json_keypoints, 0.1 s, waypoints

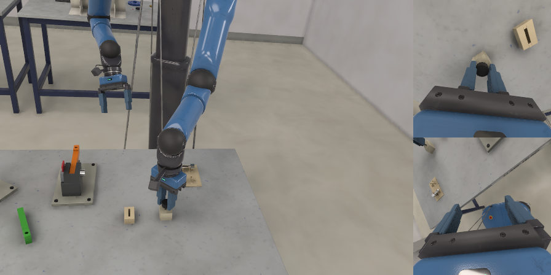R 251 -114 136, 49 29 -82, -2 -94 -35, 94. L 608 182 59, 0 0 -100, -40 -92 0, 27. Base. Camera 1389 339 827, -84 -7 -54, -16 98 13
{"right": {"points": [191.6, -149.2, 233.9, 252.1, -60.5, 155.6, 249.2, -167.2, 115.6]}, "left": {"points": [607.6, 181.6, 179.3, 598.7, 160.4, 59.2, 617.3, 203.3, 59.3]}, "base": [0.0, 0.0, 0.000]}

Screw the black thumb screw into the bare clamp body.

{"right": {"points": [191.4, -149.3, 234.0, 251.9, -60.6, 155.8, 249.0, -167.3, 115.7]}, "left": {"points": [608.3, 181.8, 179.3, 600.6, 165.0, 59.3, 615.3, 198.9, 59.3]}, "base": [-0.1, -0.5, -0.001]}
